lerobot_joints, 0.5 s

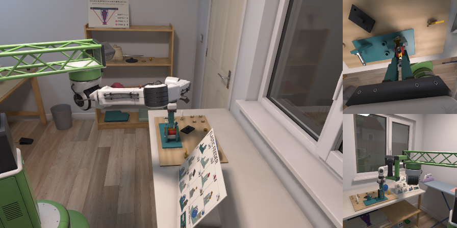R joints 61 103 -100 105 -80 77 66, 760 -65 964, 0 0 -100, -41 -91 0, 14. Torso joints 378. Base. Camera 109 -1098 1659, 47 74 -47, 85 -52 3
{"j1.pos": 60.9, "j2.pos": 103.2, "j3.pos": -100.4, "j4.pos": 105.0, "j5.pos": -79.7, "j6.pos": 76.9, "j7.pos": 66.0, "grip.pos": 15, "t1.pos": 378.3, "forward.pos": 0.0, "left.pos": 0.0, "turn_left.pos": 0.0}

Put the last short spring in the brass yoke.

{"j1.pos": 60.9, "j2.pos": 102.8, "j3.pos": -100.8, "j4.pos": 105.1, "j5.pos": -80.3, "j6.pos": 76.5, "j7.pos": 65.9, "grip.pos": 8, "t1.pos": 378.3, "forward.pos": 0.1, "left.pos": -0.1, "turn_left.pos": 0.0}
